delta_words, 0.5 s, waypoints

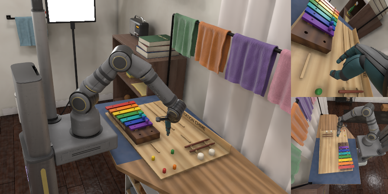R 139 728 1113, 0 100 0, -4 0 100, 14, tips 13 21 104, 13 58 106, 6 36 62. Base. Camera 838, 2 44 90, 100 -4 0

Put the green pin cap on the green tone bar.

R right 29 down 47 near 44 cw 9 open 1t500501500i500500500m500501499 B500500500
